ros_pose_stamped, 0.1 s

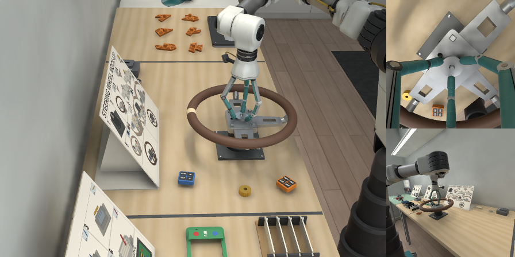R 404 -240 125, 0 0 -100, -99 -17 0, 34, tips 0 -22 199, 21 13 199, -20 13 199. Base. Camera 675 1003 957, -8 -81 -58, -100 8 2
pose: {position: {x: 0.4036, y: -0.2399, z: 0.1254}, orientation: {x: 0.765, y: -0.644, z: 0.000, w: 0.001}}
gripper: {position: 0.0344}
thumb: {thumb_x: 0.0000, thumb_y: -0.0218, thumb_z: 0.1988}
index: {index_x: 0.0215, index_y: 0.0131, index_z: 0.1993}
middle: {middle_x: -0.0199, middle_y: 0.0131, middle_z: 0.1989}
base: {forward: 0.0000, left: 0.0000, turn_left: 0.000}

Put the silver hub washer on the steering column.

pose: {position: {x: 0.4033, y: -0.2396, z: 0.1210}, orientation: {x: 0.765, y: -0.644, z: 0.000, w: 0.001}}
gripper: {position: 0.0200}
thumb: {thumb_x: 0.0000, thumb_y: -0.0121, thumb_z: 0.1957}
index: {index_x: 0.0044, index_y: 0.0047, index_z: 0.1942}
middle: {middle_x: -0.0032, middle_y: 0.0055, middle_z: 0.1939}
base: {forward: -0.0001, left: 0.0000, turn_left: 0.000}
